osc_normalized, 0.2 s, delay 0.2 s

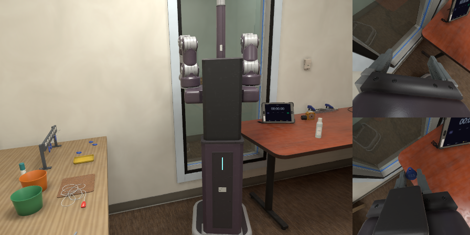R 459 -209 279, 63 -3 -78, -4 -100 1, 31. L 441 156 319, 58 -41 -70, -61 -79 -4, 94. Base. Camera -1585 94 710, 95 12 -27, 11 -99 -5

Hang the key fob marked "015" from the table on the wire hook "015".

[0.022, 0.030, 0.011, 0.008, -0.068, 0.020, 0.42, 0.000, 0.000, 0.000, 0.000, 0.000, 0.000, -1.00, 0.000, 0.000, 0.000]
